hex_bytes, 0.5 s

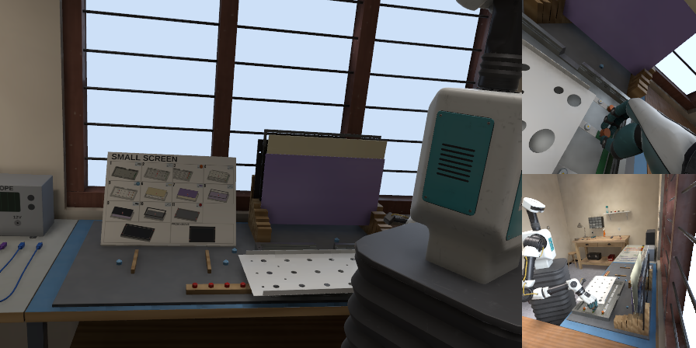R 456 567 1273, 0 100 0, -17 0 98, 8, tips 15 36 124, 25 59 125, 6 58 125, -11 42 56, -22 41 51. Base. Camera 1433, 2 25 97, 100 -8 0

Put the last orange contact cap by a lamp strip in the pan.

8057FD80C800800800FFF8008008007F37F97FB800800800800800800800800800800800800
